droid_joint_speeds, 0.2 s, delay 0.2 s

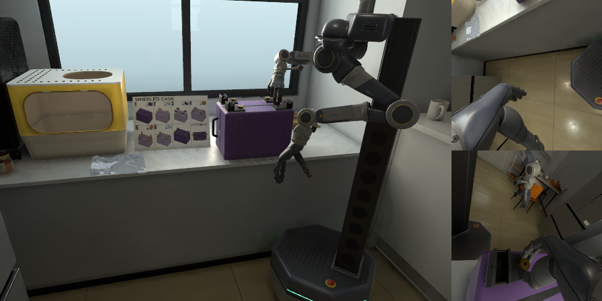R joints 57 72 -92 101 104 -73 -63, 385 -133 970, 1 0 -100, -21 98 0, 20, tips 16 30 124, 24 64 125, 6 65 125, -10 43 55, -22 41 51. L joints -13 -57 17 129 0 -63 -1, 128 305 812, -44 26 -86, -90 -4 44, 96, tips 15 12 123, 21 -106 124, 4 -106 125, -13 -107 122, -28 -104 102. Torso joints 637. Base. Camera -150 1357 1392, 44 -80 -41, -87 -50 3

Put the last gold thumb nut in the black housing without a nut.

[0.00, -0.01, -0.01, -0.01, -0.01, 0.01, -0.01, 0.95, 0.000, 0.000, 0.000, 0.000, 0.000, 0.000, 0.000, 0.000, 0.000, 0.000, 0.000, 0.000, 0.000, 0.000, 0.000, 0.00, 0.00, 0.00, 0.00, 0.00, 0.00, 0.00, 0.00, 0.000, 0.000, 0.000, 0.000, 0.000, 0.000, 0.000, 0.000, 0.000, 0.000, 0.000, 0.000, 0.000, 0.000, 0.000, 0.000, 0.000, 0.000, 0.00]
